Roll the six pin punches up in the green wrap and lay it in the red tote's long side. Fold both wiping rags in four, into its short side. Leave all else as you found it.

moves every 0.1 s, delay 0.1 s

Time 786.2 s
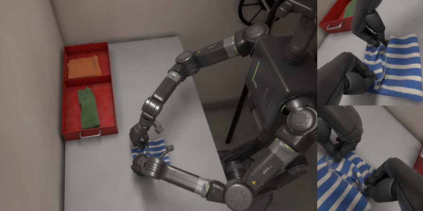C552 R483802428524597496410520462000t513542624i522550626m503548626r487547622l472548610e535749507 L488802400517598508572493431000t514448621i523445627m502448626r487453621l472451609e567754350

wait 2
R500499500500500501500l500501500 L501499500
R499499500t505527486i497485493m502496496r500506501l499505501 L501498499t504481488i497518492m503507495r499495501l499494501
R498499500499500502500t502499498i499508501m501513500r499514501l497517502 L501498499500500501500t502507500i498500498m502491499r499482502l498483501
R498499501499500502500t501476501i499526501m500523501r498530502l498527500 L501498499t501526503i498482500m501483499r500478501l500476500
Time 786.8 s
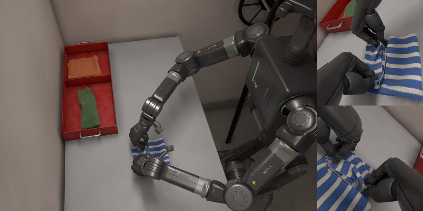C552 R482803427523597495410519462000t514544623i525550626m504552626r487553622l471554611e535750507 L488802400517598508572493431000t515448620i526446626m503447626r487447622l471445610e567754350

R499498501499500502500t501470501m500527500r500521500l500522499 L501499499t501532504i497481499m500480500r500478500
R499498500499500502500t501473501i498520499m500518499r502511498l502511499 L501498499500500501500t502535503i497480498r501489499
R498498500499500502500t500489500i498511498r502506498l502507499 L501498499t500515501i498492499m501492500r501494499l501494499
R498499500500500502500t500498500i499504499 L501498498t499504500i499498500m501497500
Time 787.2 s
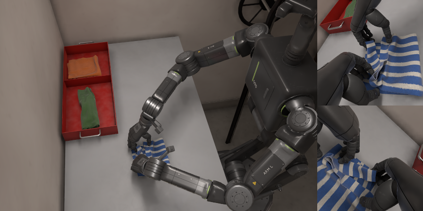C552 R481802427520598494409516462047t515515624i521577626m504577625r488574622l472576610e535750507 L488802399516598508572494430042t516483624i521425625m504427626r487427622l472426609e568754349

R498498501500500502500i500501500r500504500 L500498498499500501500
R499498500499500502500
R499498500499500502500t500501500i500499500 L501498500t500499500
R499498500499500503500 L501498499500500501500
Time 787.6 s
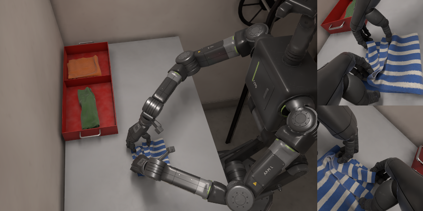C552 R480802427517598494409514462047t515516624i521578626m504577625r488578622l472580610e535750508 L488802398515599507572494430040t515481624i521426625m504426626r488425622l472423609e568754349

R499498501 L501498499
R499497501499500503500 L501497499500500501500
R498492501500500503500 L501491497499500503500
R498485501500500503500 L501485494499500504500
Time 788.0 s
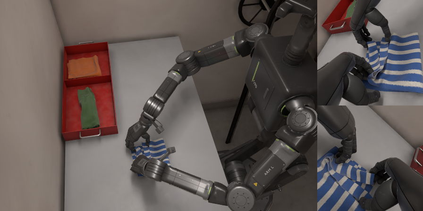C552 R479801427513599493408510461046t515516624i521577625m504577625r488578622l472580610e536750508 L487801397513599507572495431040t515481624i521426625m504426626r488425622l472423609e569754348

R498480501500501504500 L502481493499500505500
R498478501501501504500 L502480493499500505500
R499479501501501504500 L502479494499500506500
R499480501501501504500e495490502 L501480494499500505500
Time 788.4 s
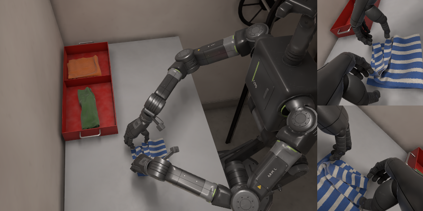C552 R478793427508599494407505463046t515516624i521577625m504577625r488578622l472580610e534748509 L487793394506600506572500431040t515481624i521426625m504426626r488425622l472423609e572752343

R500487501 L501487497500500503500
R500494501500500501500 L501495499500500501500
L501499501
hold
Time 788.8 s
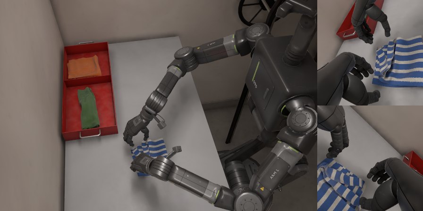C552 R477790427506600494407503463046t515516624i521577625m504577625r488578622l472580610e533746510 L487790393503600505572502431040t515481624i521426625m504426626r488425622l472423609e572751342

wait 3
R501498501 L501498501
hold
L502498501
hold
L501499501
hold
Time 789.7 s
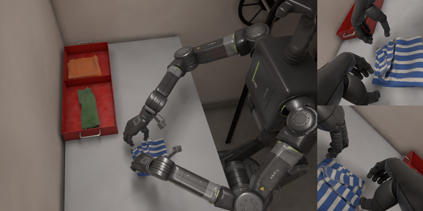C552 R477790427506600494407503463046t515516624i521577625m504577625r488578622l472580610e533746510 L488790393503600505572502431040t515481624i521426625m504426626r488425622l472423609e573751342

R507499499500501501500t500505500i500495500m500496500r500495500l500496500 L506494496500499502500
R517499497502503503500 L516486487500497504500
R526499495503504504500m500496500 L524480479500494506500
R529499493503505504500t500510498i500496499l500498500 L527478477501493506500e533491471
R528502494502505504500t499501500i500499500 L528480480501494506500
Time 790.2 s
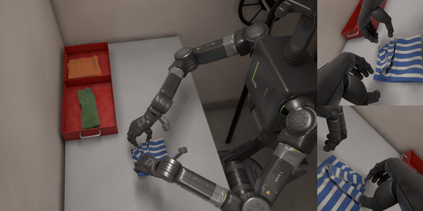C552 R484790426502600497406501467037t516521624i521573625m504573625r488573622l472576610e535748510 L494785387497600506576506435040t515481624i521426625m504426626r488425622l472423609e583749332

R525504496502504503500t500508499i500495500m500498500 L530482482502494506500
R524506498501503502500t500496501i500501500m500499500 L533485486502494505500
R522506498500503502500 L535486488503495505500
R522508499500503501500i500503500 L536486490503495505500
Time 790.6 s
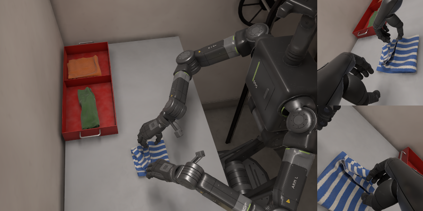C552 R494792423497600499404497472030t515525624i521570625m504572625r488573622l472575610e537752509 L505778380488599508580514442040t515481624i521426625m504426626r488425622l472423609e599745322

R521509500500503501500 L537487491504495505500
R520509500500503501500e505507499 L537487491504495504500
R520509500500503501500 L537488491503495504500
R516507500500502501500 L529490494502496503500
